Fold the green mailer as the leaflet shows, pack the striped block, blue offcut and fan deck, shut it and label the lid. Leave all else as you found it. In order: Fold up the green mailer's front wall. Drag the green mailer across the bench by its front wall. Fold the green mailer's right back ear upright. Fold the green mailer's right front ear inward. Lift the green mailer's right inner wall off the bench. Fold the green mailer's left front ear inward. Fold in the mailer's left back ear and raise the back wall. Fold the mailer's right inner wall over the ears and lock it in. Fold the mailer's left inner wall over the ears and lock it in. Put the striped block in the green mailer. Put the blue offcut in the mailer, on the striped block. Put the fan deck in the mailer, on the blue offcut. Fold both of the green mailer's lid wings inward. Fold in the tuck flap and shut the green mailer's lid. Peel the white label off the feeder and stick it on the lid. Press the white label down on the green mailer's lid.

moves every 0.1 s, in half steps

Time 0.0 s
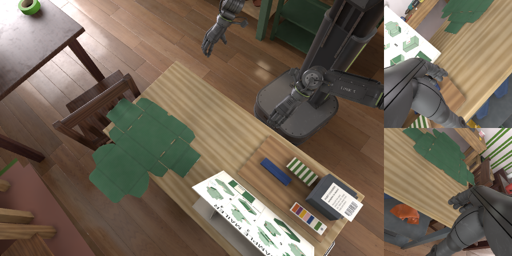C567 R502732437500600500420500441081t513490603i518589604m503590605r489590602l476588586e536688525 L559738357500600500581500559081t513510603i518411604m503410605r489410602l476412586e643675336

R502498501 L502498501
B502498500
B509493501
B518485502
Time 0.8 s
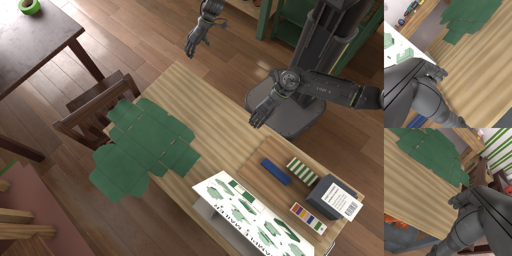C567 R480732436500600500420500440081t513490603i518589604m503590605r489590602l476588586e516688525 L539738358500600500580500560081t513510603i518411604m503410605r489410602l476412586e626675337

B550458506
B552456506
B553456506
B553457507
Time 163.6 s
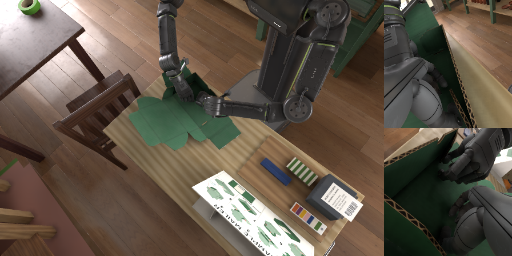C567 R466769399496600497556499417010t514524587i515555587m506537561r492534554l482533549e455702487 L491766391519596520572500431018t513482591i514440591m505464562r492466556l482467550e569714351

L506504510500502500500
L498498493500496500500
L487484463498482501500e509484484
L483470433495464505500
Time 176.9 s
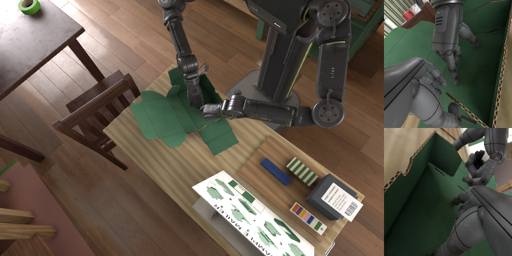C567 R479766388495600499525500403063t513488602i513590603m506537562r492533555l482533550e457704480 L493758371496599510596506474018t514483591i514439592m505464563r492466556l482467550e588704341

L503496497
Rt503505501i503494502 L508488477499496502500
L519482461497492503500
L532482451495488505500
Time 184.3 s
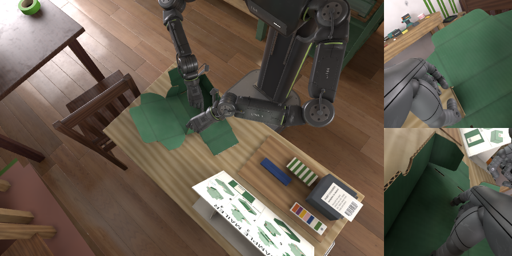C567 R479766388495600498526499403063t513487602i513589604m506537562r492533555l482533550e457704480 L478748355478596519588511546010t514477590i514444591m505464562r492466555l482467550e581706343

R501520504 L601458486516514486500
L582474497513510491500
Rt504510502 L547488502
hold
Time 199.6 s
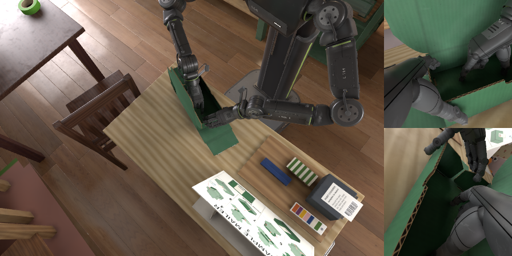C567 R479766388495600498526500403062t513488602i513589603m506537562r492533555l482533550e457704480 L500758372470582549589505546081t513495606i518390590m506387590r488388587l474395571e606710344

Lt500501500m493502501r505505504
Lt502501500r505505503
hold
Lt513502499
Ri502487503
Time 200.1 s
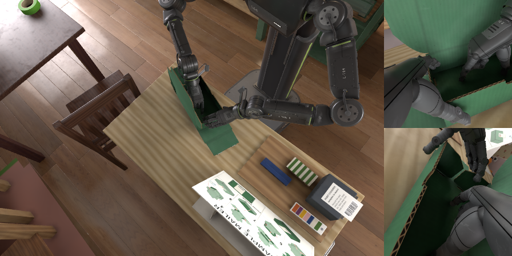C567 R479766388495600498526500403062t513488602i513589603m506537562r492533555l482533550e457704480 L500758372470582549589505546081t521497605i518390590m506387589r488388587l474395571e606710344

hold
Lt503500500
hold
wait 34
Lt495504500
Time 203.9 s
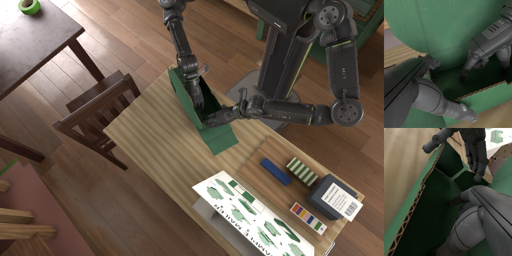C567 R479766388495600498525500403062t513488602i513589603m506537562r492533555l482533550e457704480 L500758372470582549589505546081t526498605i518390590m506387589r488388587l474395571e606710344

Lt490503500
Lt490496501
Lt492494501
Lt499501500
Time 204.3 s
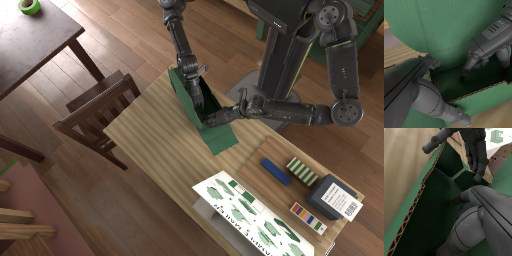C567 R479766388495600498525500403062t513488602i513589603m506537562r492533555l482533550e457704480 L500758372470582549589505546081t516497606i518390590m506387589r488388587l474395571e606710344

Lt503506499
hold
Lt503503499r504505504
Lt497500499
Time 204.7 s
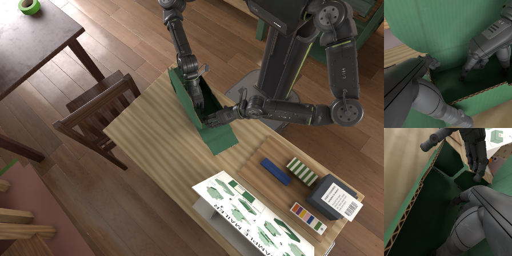C567 R479766388495600498525500403062t513488602i513589603m506537562r492533555l482533550e457704480 L500758372470582549589505546081t519502605i518390590m506387589r488388587l474395571e606710344

Lt495499500
Lt496500500
Lt502500500
Lt505500500
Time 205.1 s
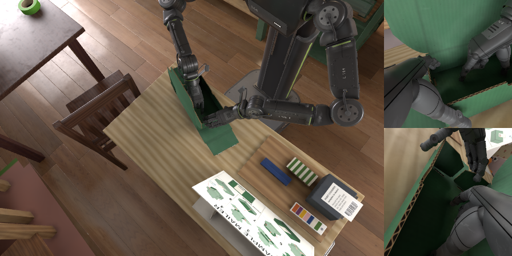C567 R479766388495600498525500403062t513488602i513589603m506537562r492533555l482533550e457704480 L500758372470582549589505546081t517503604i518390590m506387589r488388587l474395571e606710344

Lt505501500
Ri503487504 Lt502502500
Lt498502500
Rt503506501 Lt495501500
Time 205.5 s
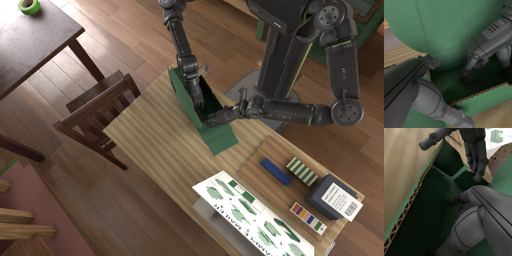C567 R479766388495600498525500403062t513488602i513589604m506537562r492533555l482533550e457704480 L500758372470582549589505546081t519504605i518390590m506387589r488388587l474395571e606710344

Lt495500500
Ri502487503 Lt496499500
hold
Lt503501500
Lt504502499
hold
Lt500502499
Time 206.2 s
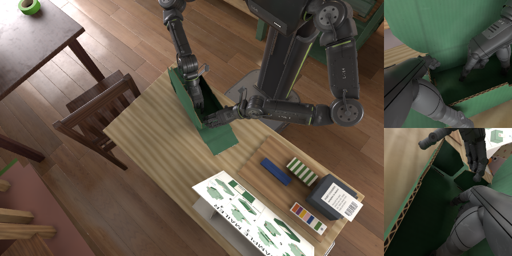C567 R479766388495600498525500403062t513488602i513589604m506537562r492533555l482533550e457704480 L500758372470582549589505546081t518505604i518390590m506387589r488388587l474395571e606710344

Lt496500500
Lt495500500
Lt495500500
Lt497500500
Lt502501500
hold
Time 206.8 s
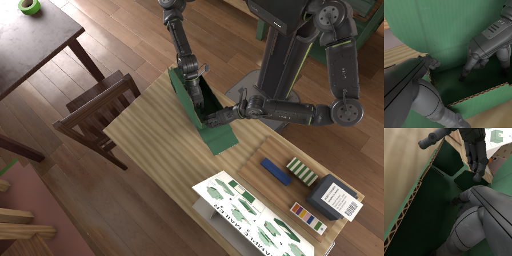C567 R479766388495600498525500403062t513488602i513589604m506537562r492533555l482533550e457704480 L500758372470582549589505546081t514507604i518390590m506387589r488388587l474395571e606710344

Rt503507501 Lt500501500
Rt503507502i501487503 Lt498500500
hold
hold
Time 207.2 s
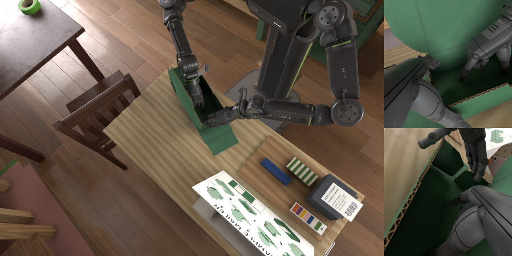C567 R479766388495600499526500403061t513489603i513589604m506537562r492533555l482533550e457704480 L500758372470582549589505546081t513507604i518390590m506387589r488388587l474395571e606710344

Rt503506501 Lt499500500
Rt503505500
Rt503504500
hold
hold
hold
Ri502487503
Rt503505501
hold
Rt503506501
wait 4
Rt503506502
hold
Rt503507502
hold
R498520506t502509504i501487504
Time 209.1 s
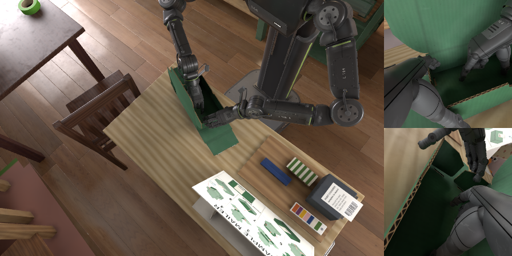C567 R479766388495600498525499403062t513488602i513588604m506537562r492533555l482533550e457704480 L500758372470582549589505546081t512507604i518390590m506387589r488388587l474395571e606710344

R498498506t501512501i500486498
R498470506t500518494i500483490
R495448509502498501500t500517490
R494432513500496500500t499512488i500492489e482460514 Lt505500500
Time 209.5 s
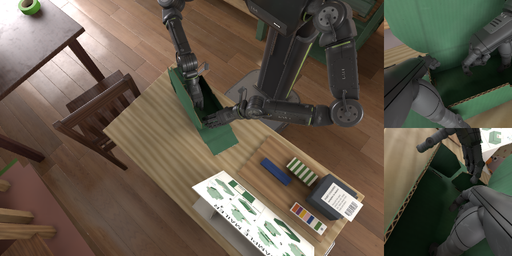C567 R479762388495600499526500403036t513505598i513571596m506537562r492533555l482533550e456702481 L500758372470582549589505546081t512507603i518390590m507388590r488388588l474395571e606710344

R493436525500490500500t499503493i500498495
R486442536500486500500t500504498i500499500 L501506502
R478448542501484498500t501511498i502490497m500500498r500501499l500500499 Lt503500500r505505503
R473450547501484498500t500501500i500501500m499500500r500501500l500499500 L501506502503498497500t497499500
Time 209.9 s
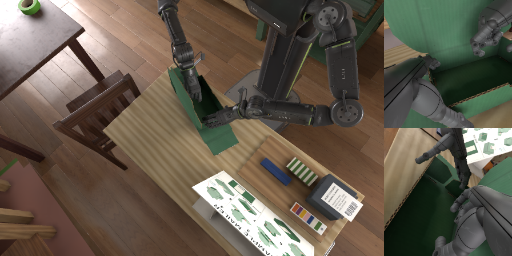C567 R477752393495600499532500405027t513512592i513566592m506537562r492534555l482533550e453695487 L500758372470582549589505546081t517508603i518390590m507388590r488388588l474395571e606710344

R466450551497486497500t500499499i500501499 L501506504503496497500t495499500
R458446555493486494500m500500501r500500501 L501506504503492497500t494499500
R449446561487486488500 L500506506503490497500t503500500
R441448567482486483500 L500506506503488497500
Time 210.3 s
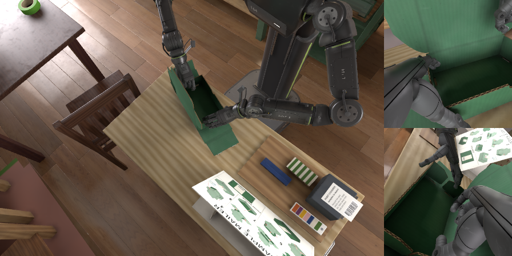C567 R470743402499600495540496408028t513511591i513567591m505537562r492534555l482532550e452689498 L500758373469582548587505548081t513507603i518390590m507387589r489388587l474395571e606711345

R436456568474488481500 L500506506503486497500t503500500r504505503
R436466568472488480500 L502506507503484497500t501500500
R437480564472490482500 L502506507502484499500t497500500m492503502
R438494560472490482500 L501506504502484499500t501500500
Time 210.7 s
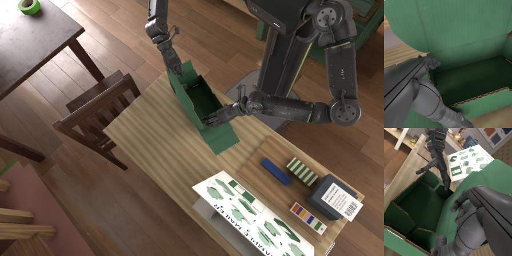C567 R459736413511597480545477414028t513511591i513567591m505537562r492534556l482532550e455689513 L500758374465582545583505555081t516508603i518390590m507387589r489388587l474395571e607714347

R439506556472492482500 L501508504502486499500t502500500e497514510
R437512556472492482500 L501506502503486497500
R436520555469494483500 L501506502503488497500t502500500
R434528553469494483500 L501506502503490497500
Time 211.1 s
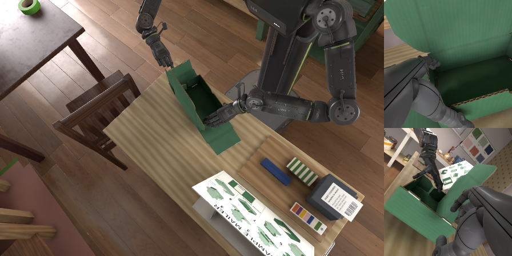C567 R449737423522591464545458421028t513511591i513567591m505537562r492534556l482532550e458692520 L499758374462582543579505561081t518508603i518390590m507388590r489388587l474395571e607716349

R435542551467494483500
R436554545470496482500 L502506501504496499500
R454546533477496486500 L502506501504496499500
R477528517488498493500
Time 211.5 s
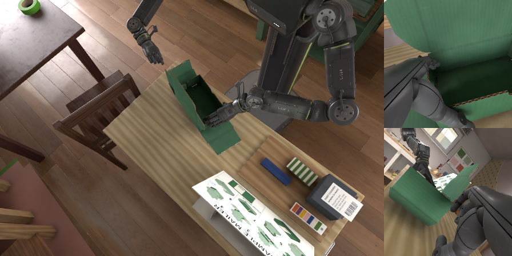C567 R438745430532580449542440432028t513511591i513567591m505537562r492534556l482532550e460700517 L499758374461582542578505563081t518508603i518390590m507388590r489388587l474395571e607717350

hold
hold
hold
hold
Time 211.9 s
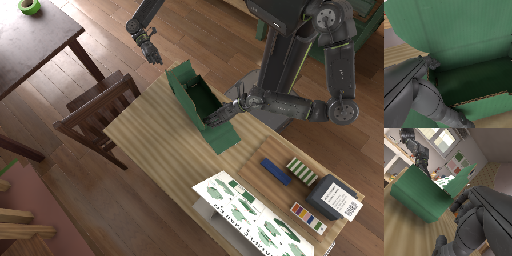C567 R437746431533579448542438433028t513511591i513567591m505537562r492534556l482532550e460702516 L499758374460582542577505563081t518508603i518390590m507388590r489388587l474395571e607717350

hold
R502498501
hold
R504498501
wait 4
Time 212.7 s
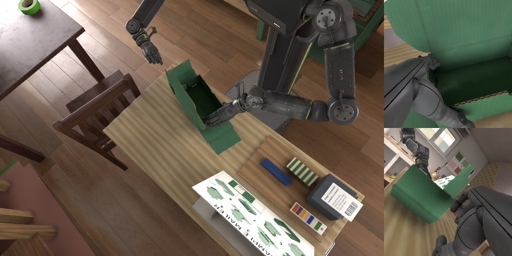C567 R437746431533579448542439433028t513511591i513567591m505537562r492534556l482532550e460701516 L499758374460582542577505563081t518508603i518390590m507388590r489388587l474395571e607717350

L504506499503498497500 B500502497
L506506500503496497500 B500504493
R502498499 L507506498503494497500 B499507489
L509506496505492497500 B499509486
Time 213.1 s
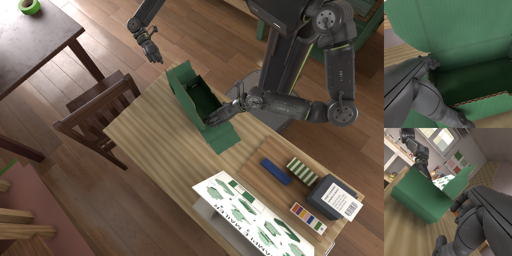C567 R438746433532579448541439432028t513511591i513567591m505537562r492534556l482532550e462701517 L499758375461582542577505563081t519508603i518390590m507388590r489388587l474395571e607717348

L509506496504490499500 B499512482
L511506497504490499500t506500500 B500513480
L511508497502488499500 B500514479
L511506497503488497500t505501500 B499514478
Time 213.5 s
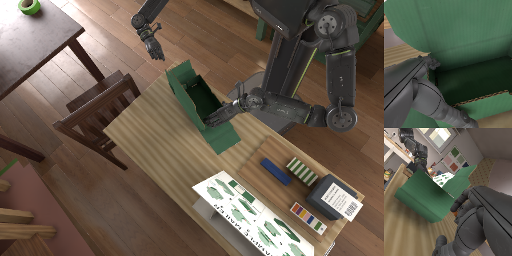C567 R440746437529579446536439430028t513511591i513567591m505537562r492534556l482532550e469701519 L499758374461582542578505563081t524508603i518390590m507388590r489389588l474395571e605719344

L511506499503488497500t500501500 B499514478
L511506499505488497500t496501500 B499513479
L509506498505490497500 B500512481
L509506498503490497500 B499510483
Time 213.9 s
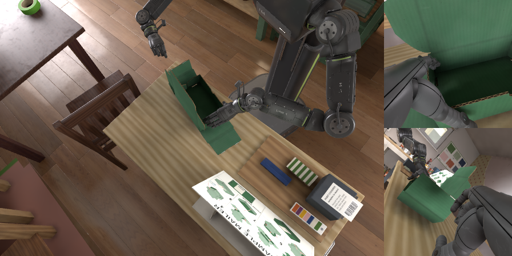C567 R443746441526579444532439428028t513511591i513567591m505537562r492534556l482532550e477701521 L499758374461582542577505563081t521509603i518390590m507388590r489389588l474395571e604720340

L507506498503492497500 B499508486
Lt497501500 B499506490
L504506501 B500504495
hold
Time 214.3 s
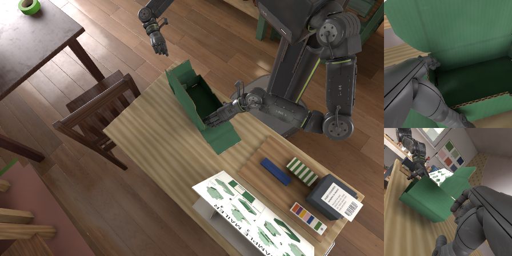C567 R444746442524579444530439427028t513511591i513567591m505537562r492534556l482532550e481701522 L499758374461582542577505563081t518510603i518390590m507388590r489388588l474395571e602720337

Lt499500500
hold
hold
L502500499500500500500
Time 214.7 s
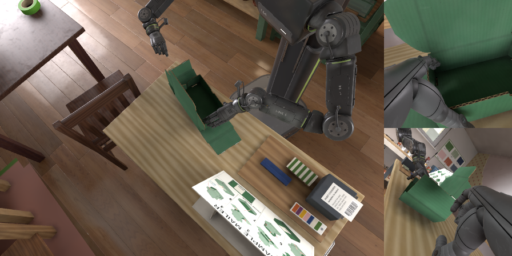C567 R444746442524579444530439427028t513511591i513567591m505537562r492534556l482532550e481701522 L499758374461582542577505563081t517510603i518390590m507388590r489388588l474395571e603720337

hold
L502500501498500499500
L501502502497500497500t499500500m493501500
L499502504495500495500t498501500m493500500r505503501
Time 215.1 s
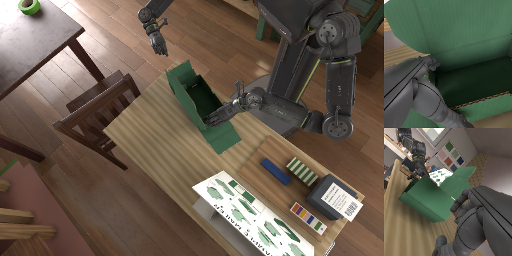C567 R444746442524579444530439427028t513511591i513567591m505537562r492534556l482532550e481701522 L499758374461583540578506563081t517510603i518390590m505389591r488390588l474395571e603721337

L499502504493498494500t498500500
L499504504493498494500t497499500
L499504504493498494500t496498500
Lr505503502
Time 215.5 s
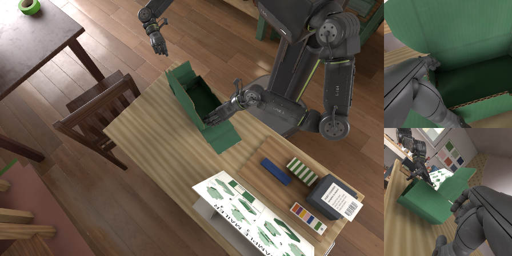C567 R444746442524579444530439427028t513511591i513567591m505537562r492534556l482532550e481701522 L499758375464586535577507563081t513510603i518390590m505388590r488389588l474395571e600722338

L502502501499500498500t502499500
Lt507500500
Lt506500500
Lt503499500r505502502
Lt503498500
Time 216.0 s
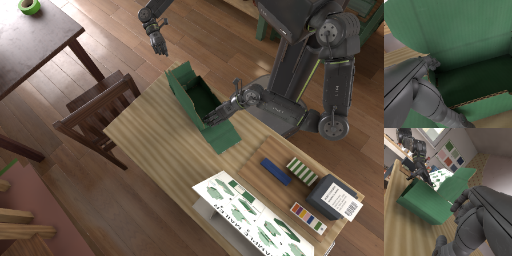C567 R444746442524579444530439427028t513511591i513567591m505537562r492534556l482532550e481701522 L499758375464587535578507563081t518510603i518390590m505388590r488389588l474395571e600722338

Rt500499502i499502503
Rt501494508i499508510
Rt503487512i499516512
Rt499482510i501516509
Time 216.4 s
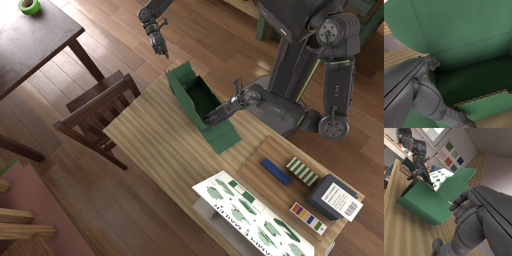C567 R444746442524579444530439427039t514505599i512577601m505537562r492534556l482532550e481701522 L499758375464587535578507563081t521509603i518390590m505388590r488389588l474395571e600722338

Rt500485505i501512503
Rt499491501
Rt499497499
hold
hold
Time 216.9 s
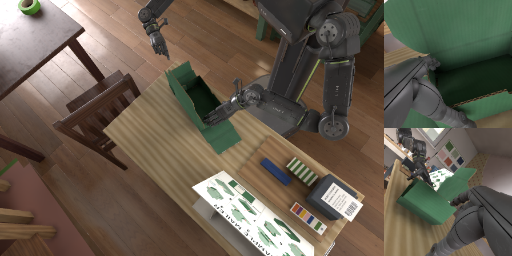C567 R444746442524579444530439427061t513489603i513589604m505537562r492534556l482532550e481701522 L499758375464587535578507563081t521509603i518390590m505388590r488389588l474395571e600722338

hold
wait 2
R515514483494496498500t500506502i500490502
R527530468488492497500t500512502i500485502
R534540457487490494500t500512501i500485501
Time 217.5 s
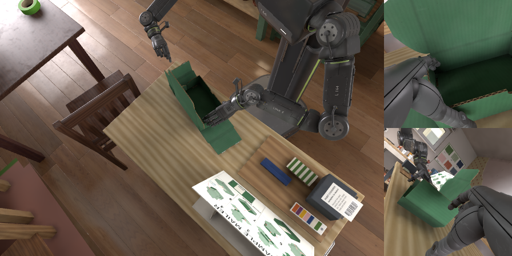C567 R446749439527576441531435430046t513498605i513577606m505537562r492534556l482532550e481704521 L499758375464587535578507563081t521508603i518390590m505388590r488389588l474395571e600722338

R535538455487490494500t500510500i500489500
R532532457489492495500t500508499i500497499
R532526459491496495500t500508500i500496500
R527518460493498496500t500507500i500491500m500500499r500500499
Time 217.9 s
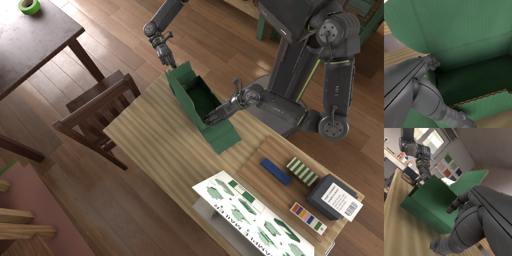C567 R451754433532572438532430436033t513508605i513570605m505537562r492534556l482532550e481710514 L499758375464587535578507563081t521508603i518390590m505388590r488389588l474395571e600722338

R526510464494500498500t500499500i500497500m499500500r499500500
R524496463496500499500t500502500i500496500m500500501
R527480462t500501500i500503500m500500501e509516496
R527472460e511516497
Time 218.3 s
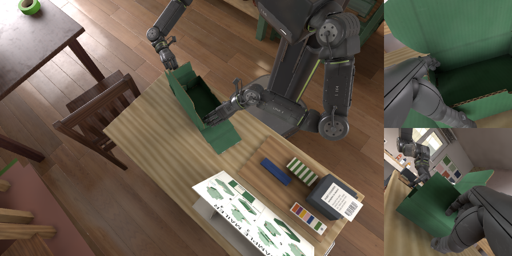C567 R456754425533570436532428438028t513511605i513565605m505537563r491534555l482532550e482713512 L499758375464587535578507563081t521508603i518390590m505388590r488389588l474395571e600722338

R530472458
R531476454i500503500r501500500
R531482452e508520486
R530490450498498499500
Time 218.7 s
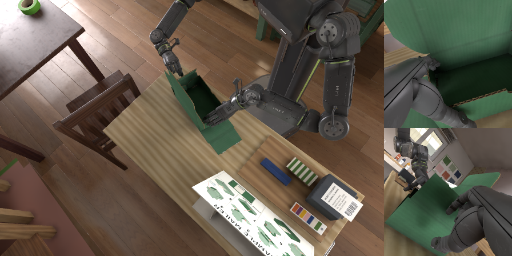C567 R461750417533570436532428438029t513511605i513568605m505537563r492534555l482532550e484715511 L499758375464587535578507563081t521508603i518390590m505388590r488389588l474395571e600722338

R528496450498496499500
R525498453501494502500
R523496459505494503500
R521496466511492507500
